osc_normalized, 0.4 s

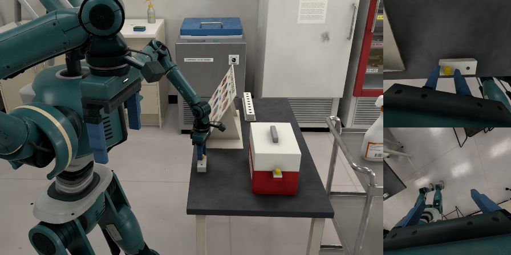R 345 -335 571, 0 0 -100, 0 -100 0, 110. L 239 478 41, 0 0 -100, -1 -100 0, 34. Base. Camera 645 -828 880, -29 84 -46, 95 31 -2

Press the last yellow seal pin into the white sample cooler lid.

[0.000, 0.000, 0.000, 0.000, 0.000, 0.000, -1.00, 0.000, 0.000, 0.000, 0.000, 0.000, 0.000, 0.96, 0.000, 0.000, 0.000]
